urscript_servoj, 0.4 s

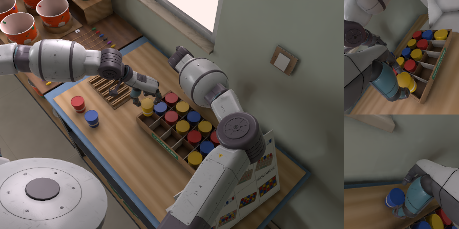R joints 136 12 -116 72 76 -88 116, 915 -42 102, 0 0 -100, 55 -83 0, 48, tips 21 11 153, 22 105 155, 9 54 92. L joints 141 54 -107 115 92 -46 8, 700 121 164, 1 1 -100, -60 80 0, 31, tips 22 -22 153, 22 -92 155, 9 -56 80. Torso joints 333. Camera 112 -285 1169, 49 24 -84, 48 -88 2
servoj([2.3804, 0.2098, -2.0281, 1.2530, 1.3232, -1.5285, 2.0324]) # right
rq_move(153) # right
set_thumb([0.021, 0.011, 0.153]) # right
set_index([0.022, 0.105, 0.155]) # right
set_middle([0.009, 0.054, 0.092]) # right
servoj([2.4546, 0.9509, -1.8739, 2.0070, 1.6058, -0.8015, 0.1317]) # left
rq_move(189) # left
set_thumb([0.022, -0.022, 0.153]) # left
set_index([0.022, -0.092, 0.155]) # left
set_middle([0.009, -0.056, 0.080]) # left
set_torso([0.333])

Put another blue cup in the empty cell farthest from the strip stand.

servoj([2.3807, 0.2108, -2.0281, 1.2550, 1.3226, -1.5283, 2.0343]) # right
set_thumb([0.022, 0.011, 0.153]) # right
servoj([2.4308, 0.9489, -1.8661, 2.0054, 1.6364, -0.7922, 0.0750]) # left
rq_move(220) # left
set_thumb([0.022, -0.028, 0.152]) # left
set_index([0.023, -0.086, 0.154]) # left
set_middle([0.009, -0.055, 0.081]) # left
